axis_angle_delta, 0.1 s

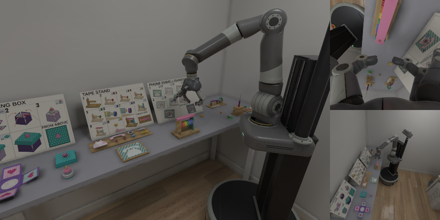R 449 -80 181, -6 -16 -98, 87 -49 3, 36, tips 0 -31 158, 30 124 157, 0 29 160, -30 124 158. Base. Camera 370 975 583, 22 -89 -39, -97 -23 -1

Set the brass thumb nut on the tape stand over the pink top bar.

position: -1.1 -4.5 -0.2; rotation: 0.18 -0.06 0.98 15.6; gripper: 3.7; thumb: 0.0 0.0 0.0; index: 0.0 0.0 0.0; middle: 0.0 0.0 0.0; ring: 0.0 0.0 0.0
